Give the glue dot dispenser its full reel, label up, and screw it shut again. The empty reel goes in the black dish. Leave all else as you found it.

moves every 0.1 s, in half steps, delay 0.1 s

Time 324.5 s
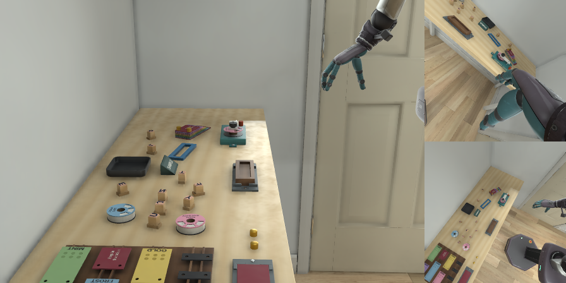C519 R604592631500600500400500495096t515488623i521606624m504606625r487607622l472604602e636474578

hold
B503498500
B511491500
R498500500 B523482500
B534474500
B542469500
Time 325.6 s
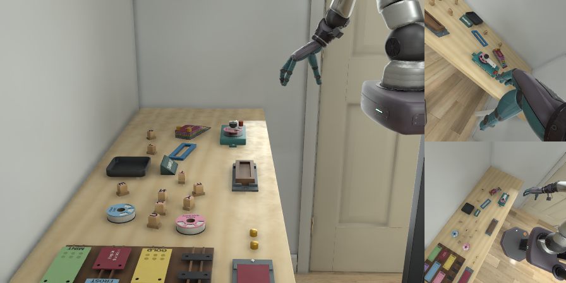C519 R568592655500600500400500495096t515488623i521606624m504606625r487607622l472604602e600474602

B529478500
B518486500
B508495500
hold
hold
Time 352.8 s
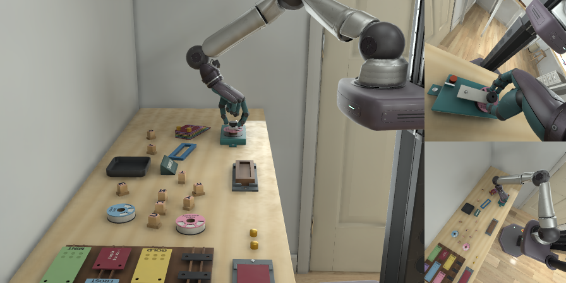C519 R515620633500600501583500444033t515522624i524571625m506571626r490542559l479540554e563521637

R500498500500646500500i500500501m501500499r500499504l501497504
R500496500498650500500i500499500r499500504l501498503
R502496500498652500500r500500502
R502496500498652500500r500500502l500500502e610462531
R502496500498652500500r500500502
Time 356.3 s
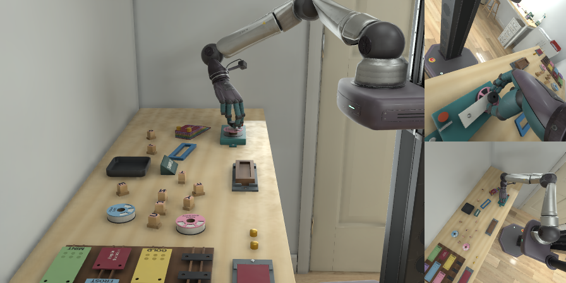C519 R515621633501600501516500401032t515523624i523570625m506571625r490540566l479539559e583532651

R500494500500650502500e660522535
R500494500500650502500
R500494498501650504500
R500494498501650504500
R501498496501650504500
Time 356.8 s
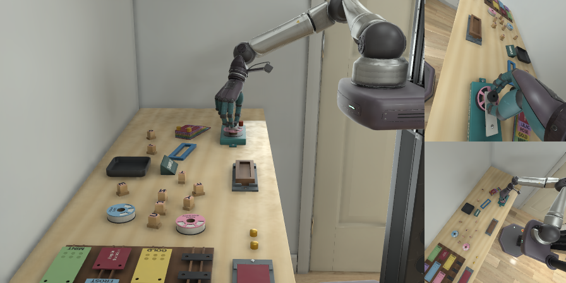C519 R515621633502600501431502427032t515523624i523570625m506571625r490540566l479539559e608528654

R503498495501644504500
R505500495501636504500
R504494499503606505500
R503490504503566505500
hold
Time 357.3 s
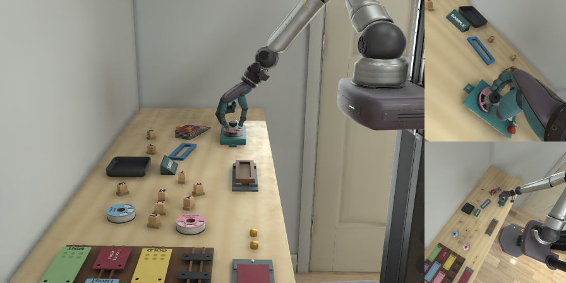C519 R515621633501600499400501503032t515523624i523570625m506571625r490540566l479539559e594498637

R503494504502512502500
hold
hold
hold
Ri500499500
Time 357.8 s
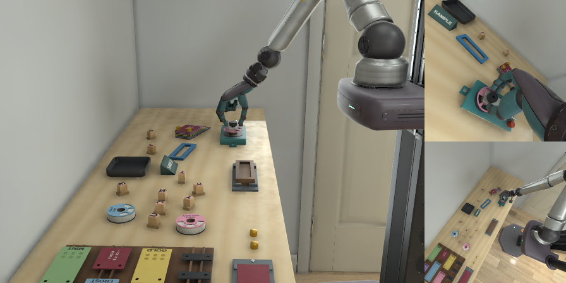C519 R515620633500600500400500506032t515523624i523570625m506571625r490540566l479539559e592495635

Rt500504500i500495500m500496500
hold
Ri500495500m500496500
Rt500503500i500495500m500496500
Rt500503500i500495500m500496500
Rt500498501i500500499m500496501
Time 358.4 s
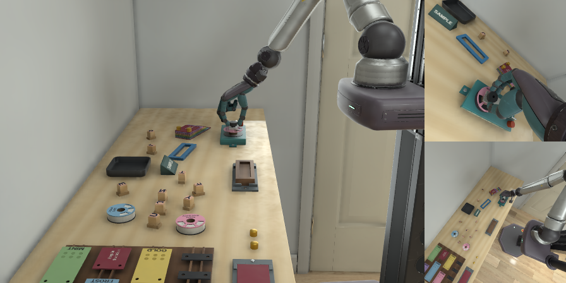C519 R515620633500600500400500506022t515527624i524563626m506564625r490540566l479539559e591495635

Rt500498500i500501499m500496500
Rt500501500i500498500m500501500
Rt501510498i499494499m500497498r500500499l500500499
Rt501515496i499491498m499494497r500500497l501500497
R503500495500476500500t501513497i499493498m499494498
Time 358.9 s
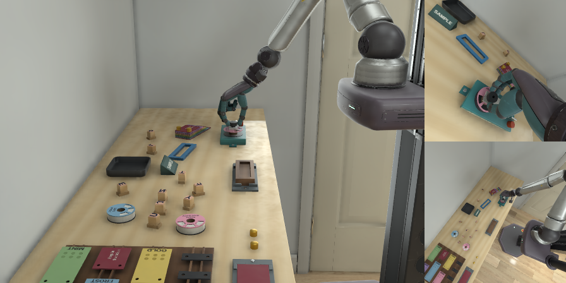C519 R515620633500600500400500506020t515528624i524563625m506563625r490540565l478539559e591495635

R501500496500442500500t502513497i499492498r500500497l501501497
R502500498498408500500t502514497r500500497l501500498e634654609
R502498500500382500500t503516495i499491497m500494497l500500498
R502496502498366502500t503518494i498491497m500493497r500500497l500500498
R502496502498358502500t504520494i498490497l500500498
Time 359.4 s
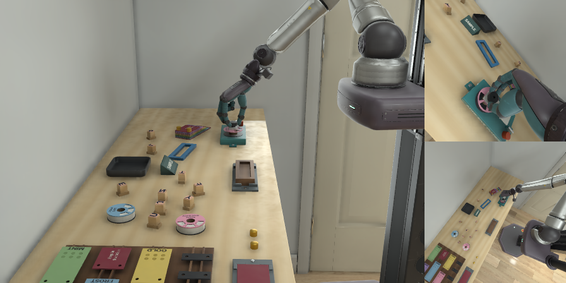C519 R515621633502600501409502459018t514528624i524562625m505561624r490540561l479540555e610520651

R502496500498354502500r500501497l500501498
R502496500498352502500t502519494l500501498
R502498498498352500500i498488496
R502498498498352498500r500501498l500501499
R502498498498354498500
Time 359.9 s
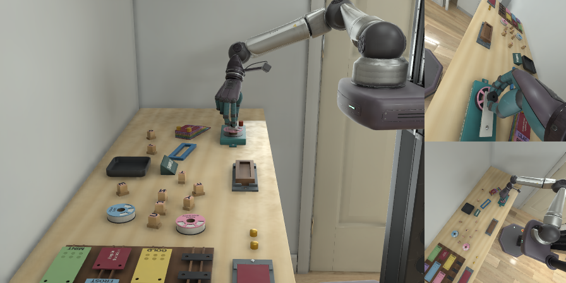C519 R515620633499600501493501400018t516529624i524563626m505561624r490541557l479541552e596540655

R504498497500354498500
R504498497500354498500t500518495r499502499l500501499
R504498497502352498500
R502496498502352498500e405470456
R502496498502352498500e412446450
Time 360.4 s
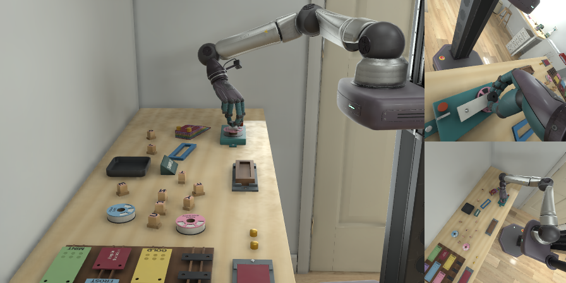C519 R515620633499600500580501440018t515529624i523562625m505561624r490543556l478542551e574540649

R502496498500354498500e428428449
R502498498500354498500
R504498497500354498500t501518494m501495498
R504498497502354498500t501517494i499489496
R504496497502354498500
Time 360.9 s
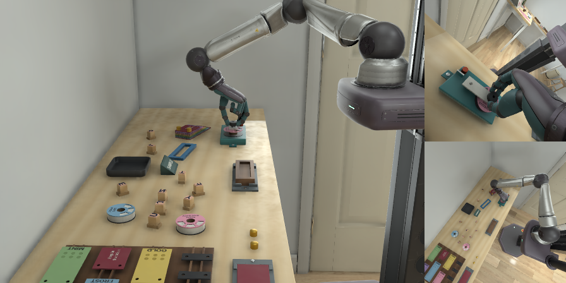C519 R515620633499600500594501533018t515529624i524562625m506561624r490543556l478542551e565527641

R502496500502354500500e525446495
R502496500500354500500t501519494m500494498
R502496500500354500500
R502496500500352500500e574444512
R502496500502352500500
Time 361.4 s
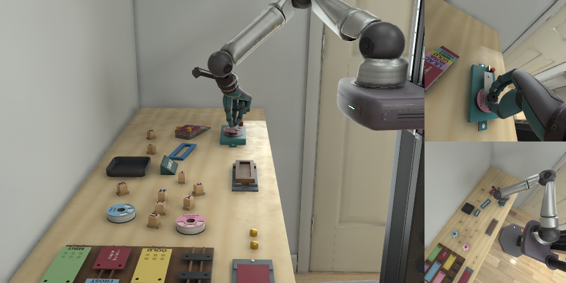C519 R515620633500600500524500597018t514529624i525562625m507562625r490543556l478542551e573516641

R502496498502354500500e602450518
R502496498502354500500
R502496498500354500500e619462515
R502496498500354500500
R502496498500354502500
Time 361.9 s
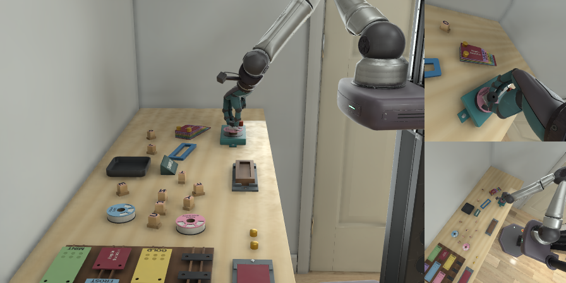C519 R515620633501600500440501580018t514529624i525562625m507562625r490543556l478542551e593508644

R502496498500352502500
R502496500498352502500
R502496498498352502500
R502494498498354502500
R502494498498354500500t503519494i497489496
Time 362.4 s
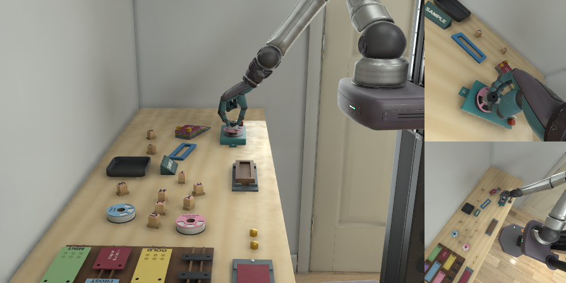C519 R515620633500600501400500493018t514529624i525561625m507561625r490543556l478542551e594498637

R502494498498354500500e425522495
R502494498500354498500
R502494498500354498500
R502494498500354498500
R502494500500354498500
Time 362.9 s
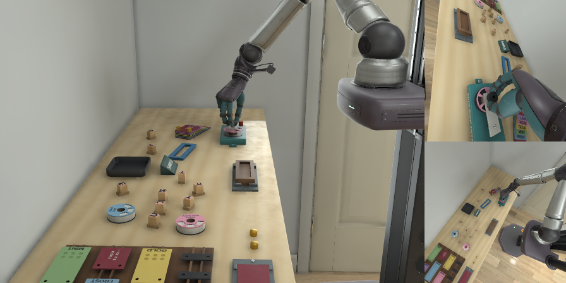C519 R515619633499600501460500408018t515529624i523562625m507561625r490543556l478542551e579504637

R502498500500354498500
R500498498500368498500
R500498498500408498500
R502498498500448498500
Rm499495498
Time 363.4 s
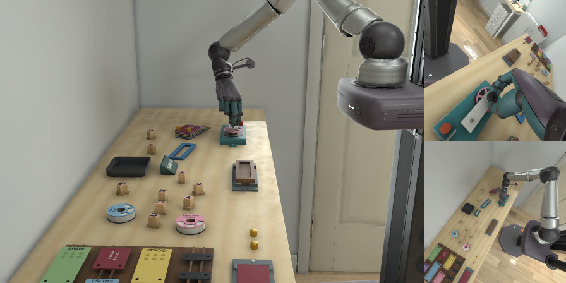C519 R515619633499600500534500406018t514529624i523562625m507561625r490543556l478542551e566512635

R502498498t502513496i499492497m500497499
hold
Rt502513497m500497499
Rt502512497
R502492498t502511497i498492498
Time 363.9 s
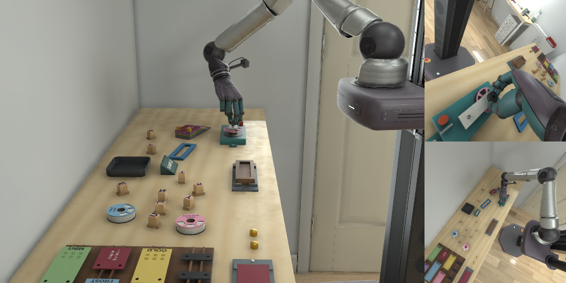C519 R515619633500600500539500408018t515529624i524562625m506562625r490543556l478542551e566513635

R502486498m500497499
R502476498
R502474500500502500500m500498499
R502480500500508500500t501510498
R501486496500516500500
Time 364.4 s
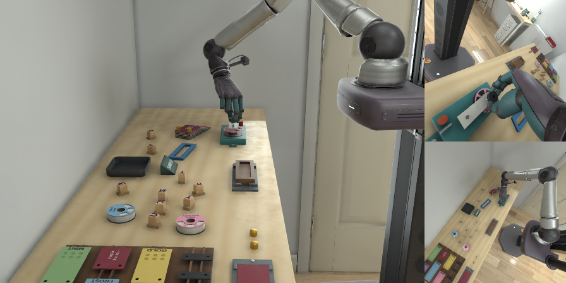C519 R515616633500600500538500408019t515529624i523563625m506562625r490543556l478542551e567511635

R501488484500530500500
R500488469500540500500i499492498
R500490451500548500500
R499492433500552500500
R497494415500554500500
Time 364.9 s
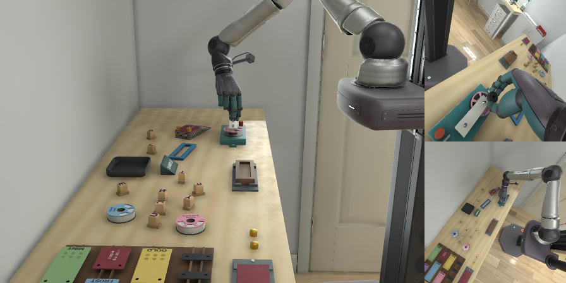C519 R515614627500600500514500401019t515528624i524563626m506562625r490543556l478542551e571505634

R497496405500554500500t501510497
R497500396500554500500t501512497i499491497m500497499
R497508396500554500500t501514496i499490497m500496499
R498524400500552500500t501515496
R499540413500552502500
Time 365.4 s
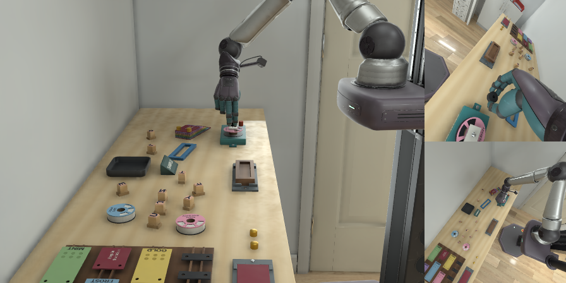C519 R514615610501600501481501402018t514529624i524562626m506562625r490543556l478542551e574498630

R499556435500552502500m500495498
R500562459500554502500i498490496
R502560479500554502500
R502552491500548500500
R504544497500534500500
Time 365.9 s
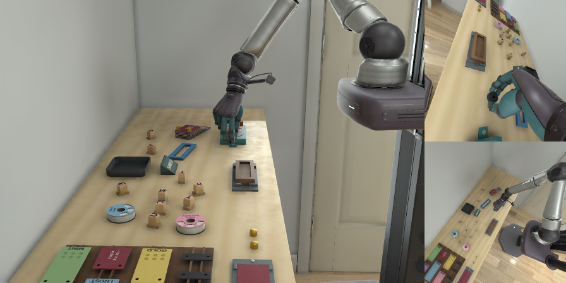C519 R513626599500600501448501415018t514529624i524562625m506562625r490543556l478542551e574502633

R504536499t503511497i498492497m500497499
R502528500t503509498i498492498m500498499
R502520500
hold
hold
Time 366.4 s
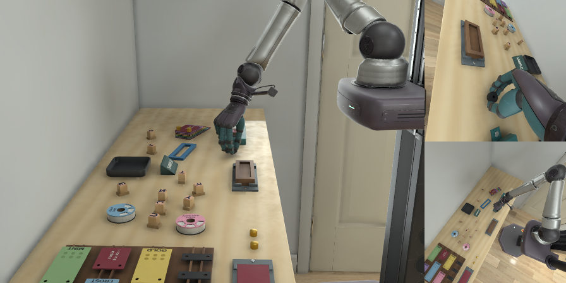C519 R513632599501600500438501421019t515528624i524562625m506562625r490543556l478542551e574507637

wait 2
Rt501507499i499495499m500499500
R502498498t500502500i500499500
Rt500499500i500502500m500502500
R502496498t500496500i500503500m500504500
R502490498t500494500i500508500m500508500r500499501l500499501e499492494
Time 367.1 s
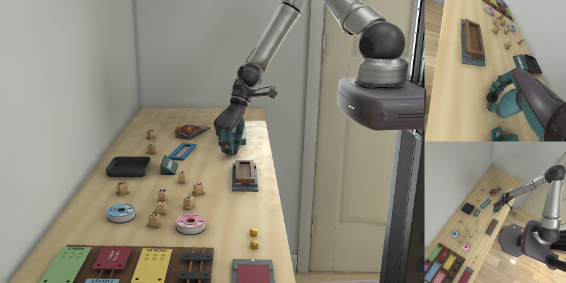C519 R513632599501600500438501421023t515526625i524565626m506564625r490543556l478542551e574507637

R502482500t500493500i500509500m500508500r500498504l500498503e502484489
R502466500t500497500i500506500l501498505e509470484
R502450500r500499507l501499503e514456477
R502434500l501498503e520444469
R502426498r500499504l501498503e523438463
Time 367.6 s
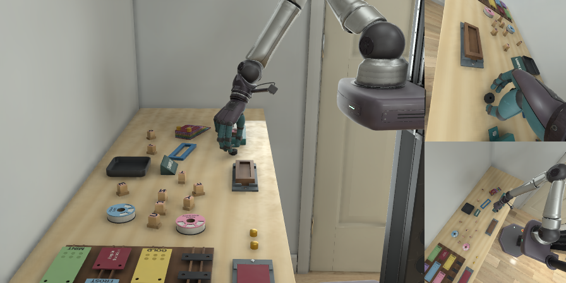C519 R513627599501600500438501421036t515521625i524573626m506572625r490541562l478540555e575501633

R502428498r500500502e523442463
R502438498r500500502e522452467
R502458500l500500501e514468477
Re508484488
Rl500501501
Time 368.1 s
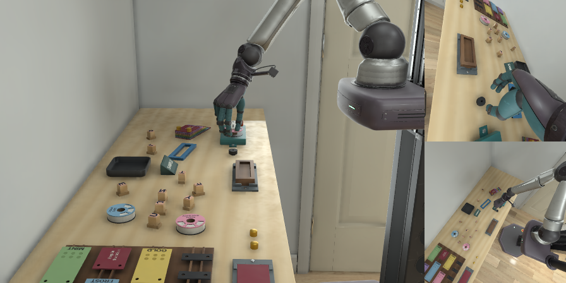C519 R513615599500600501438501421036t515521625i524573626m506572625r490540566l479538558e579492628

hold
Rl500501501
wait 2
Rt500497501i499505501m500496498
Rt500487502i497516502m499483487
Rt500475501i495526500m499474469
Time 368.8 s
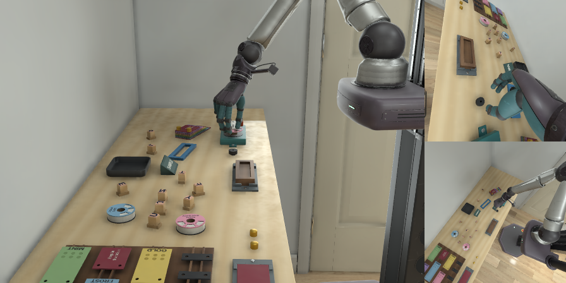C519 R513615599501600500438501421040t515517626i523579627m506565621r490540566l478539560e579492628

Rt500472498i494526497m500477461
Rt501480496i494516496m501489468
Rm501497483
Rt500496499m500499493
Rm500500495
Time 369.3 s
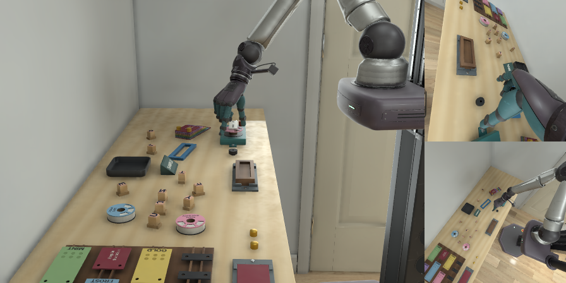C519 R513615599501600500438501421070t515488623i515605624m506543578r490540566l478539560e579492628

hold
R502498502500502502500t500510501i500495501m500501498
R504498509500514502500t500514501i500488501
R504498520500526500500t500514500i500487501
R505498534500536500500t500510496i500487494
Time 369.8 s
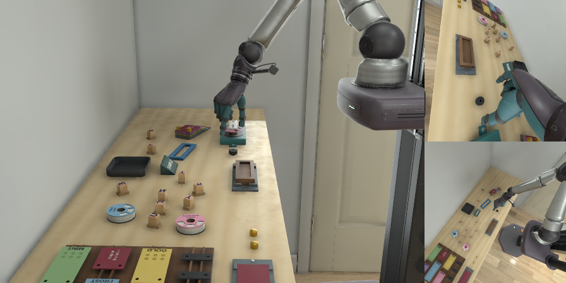C519 R513615600500600500434500425053t515501624i515594625m506544575r490540566l478539560e581492628

R505498546500542500500t500511489i500487486
R505500562500544500500t501511484i501488483
R507500574500544500500t501509486i501491488
R507500586500544500500t500505492i500497495
R509498592500544500500t500503497i500498499
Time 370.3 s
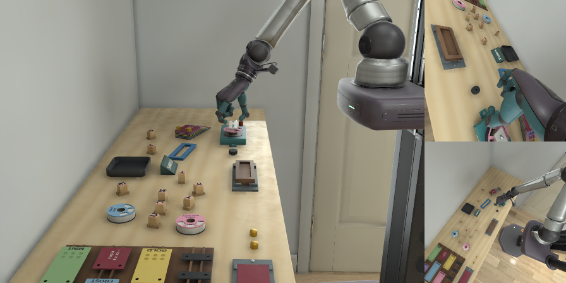C519 R514615612501600500415500447028t516517607i516576607m506544575r490540566l478539560e587492631

R507498596500544502500t500501500i501497500e531502510
R507500596500544502500t500503500i501495499m500500498r500500499l501500499e526502509
R507502596500544502500t500501500i500499500m500500499r500500501l501500500e523506512
R507508595500544500500t500501500m500500501e519510514
R507516584500544500500i499502501m500500501r500500501
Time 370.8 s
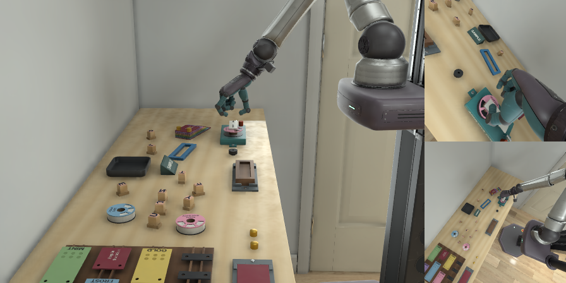C519 R515615633500600500403500477024t516519607i517573607m506544574r490540566l479539559e592493633

R506524570502544500500
R506530548502544500500
R504532530502542500500
R503534514500530500500
R501534506500518500500
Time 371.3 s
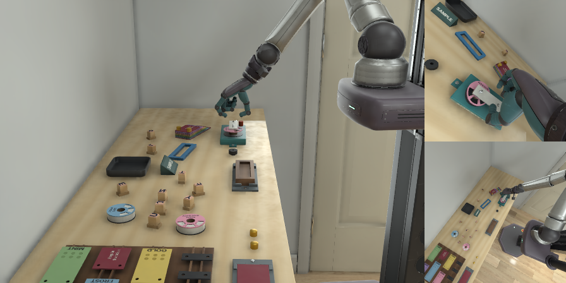C519 R516621641500600500400500503025t516519607i516574608m506544574r490540566l479539559e596499638

R502532500
R502528500
R502522498
R500516498
R500510500
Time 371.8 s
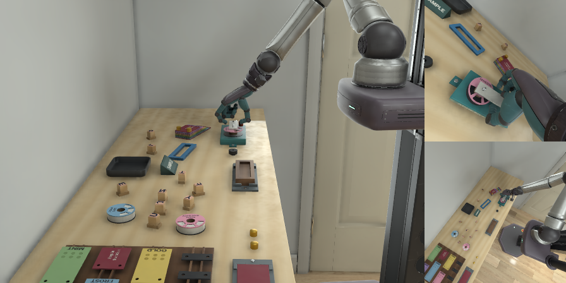C519 R516626641500600500400500506025t516519607i516574608m506544574r490540566l479539559e597505643

hold
hold
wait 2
Rt501505500i501495500
hold
Ri501495500
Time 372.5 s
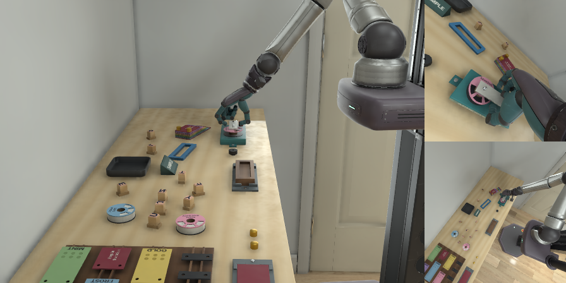C519 R516627642500600500400500506021t517521607i517572608m506544574r490540566l479539559e597506644

Rt500503500i500495500
Ri500495500
Rt500502500i500495500
Rt501503500i501495500
Rt500499499i500499499
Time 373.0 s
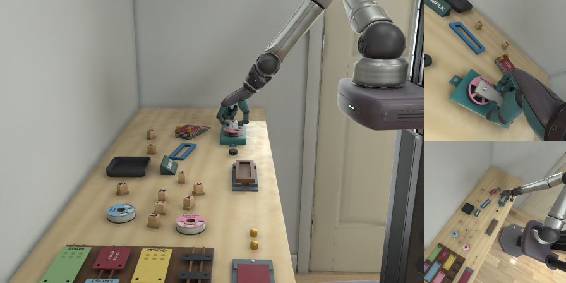C519 R515627642500600500400500506014t517525606i518565608m506544574r490540566l479539559e597506644

Rt500501498i501497498m500500499r500500498l500500499
Rt500503499i501496498m500500497r500500497l500500497
R502496498r500500497
R502492498t500503499m500500497r500500497l501500497
R502486498i500495498m500500497r500500497
R502478498m500500497r500500497l500501498
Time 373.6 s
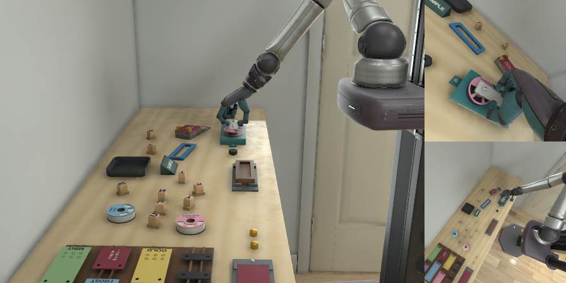C519 R516626642500600500400500506013t517526607i518565608m506544570r490540562l479539556e597505643

R502472498m500500497r500500497l500500498
R502466498
R502464508m500500497r500501498l500501498
R503464524
R503470555
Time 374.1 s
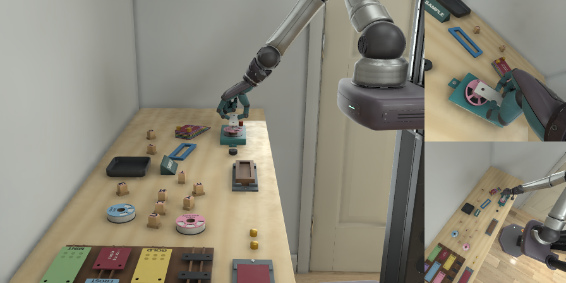C519 R516620643500600500400500505013t518526607i517565608m506544565r490541559l478541553e596498638

R505478587m500501499r500501499
R507486613
R506492631e469510500
R508498641e468524513
R509506645e470540522
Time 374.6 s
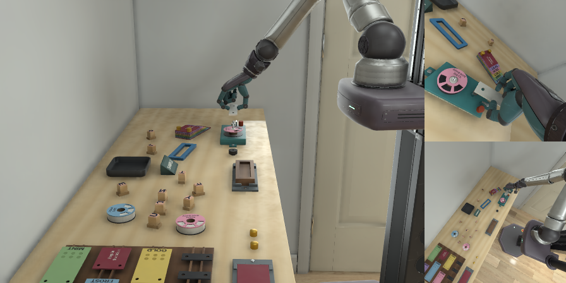C519 R516618667500600500400500505013t518526607i517565608m506545565r490542558l478541553e591498637

R509526635e474558534
R507554613
R506574580
R505578546
R504570520
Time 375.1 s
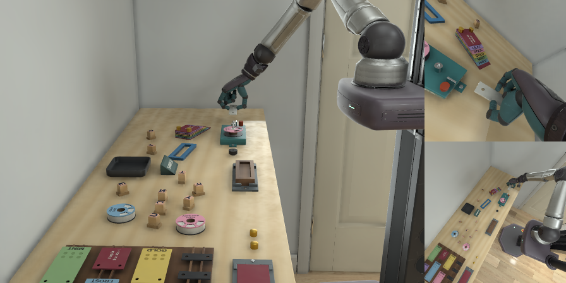C519 R518629685500600499400500505013t518526607i517565608m506545565r490542558l478541552e587511644

R503556505
R502542500
R502530500
R500518500
hold
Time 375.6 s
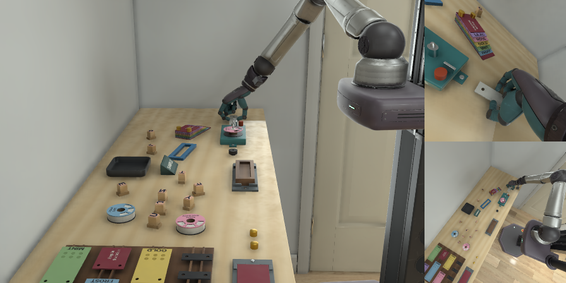C519 R518637686500600500400500505013t518526607i517565608m506545565r490542558l478541552e587518648

hold
hold
hold
R502498498t499501499i500498499
Rt501500500i500499500
Rt500498500i500502500
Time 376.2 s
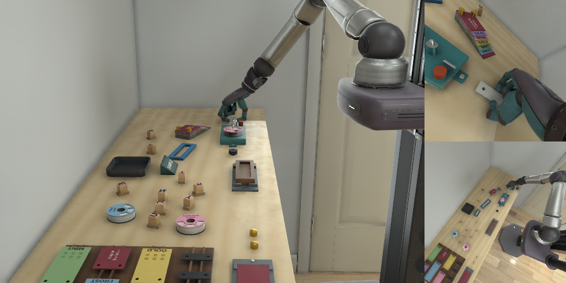C519 R518637686500600500400500506013t518526607i517565608m506545565r490542558l478541552e587519648

Rt500495501i500504500
Rt499492500i499510500m500499502r500500502l500500502
R502496498t499495500m500499505r500499504l500500503
R502490498i499505499m500499507l500499503
R502482498t499500499m500500506r500500504l500500503
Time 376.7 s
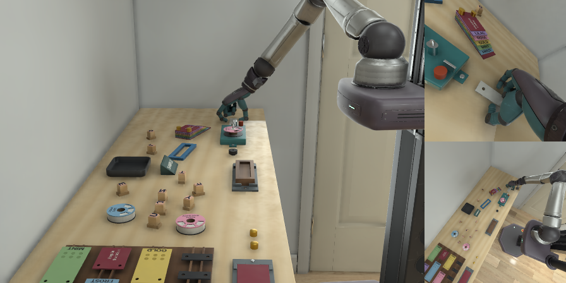C519 R518637686500600500400500506025t517519607i516575608m506543569r490541561l478541555e587518648

R502468498m500500504l500500502
R502454498500498500500r500500502l500500502
R502440498500492500500m500500502r500500502
R500428492500484500500m500500501
R500418471500478500500r500500502l500499501
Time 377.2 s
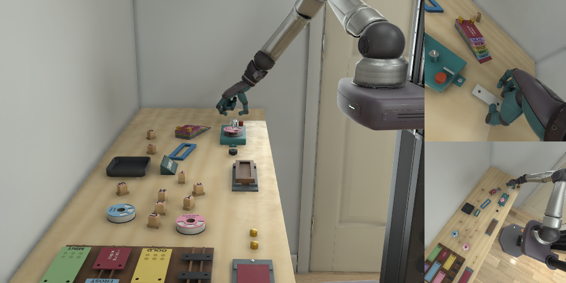C519 R517628685500600500400500502024t516519606i516575607m506543574r490541565l478540558e588512645

R499416443500474500500r500499501
R498432409500472500500
R497454384500472500500l501499501
R496476368500472500500e506450468
R496490362500472500500l501500501e504460471
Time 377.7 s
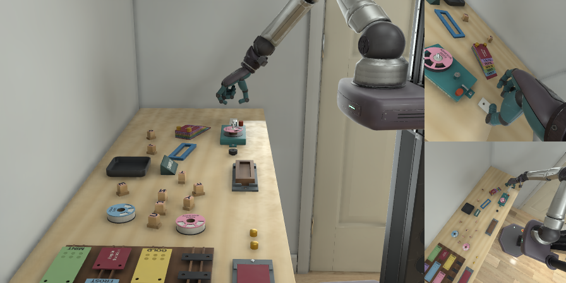C519 R517616669500600500401500484024t516519606i516575607m506543574r490540566l479539559e590500638

R496496358500472500500e501466475
R496498360500472500500e501472477
R495498366498472500500
R496498378498472500500
R498500400498472500500
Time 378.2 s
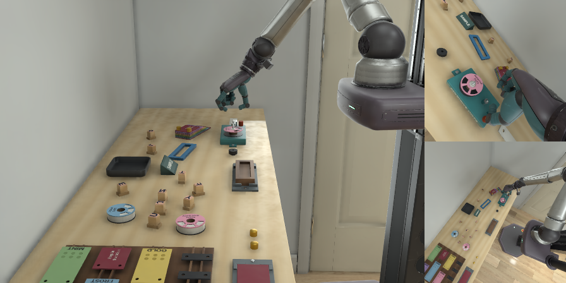C519 R515616643500600500406500466024t516519606i516575607m506543574r490540566l479539560e590495634

R499498425500474500500
R501498453500482500500
R501498473
hold
R501500496500498500500
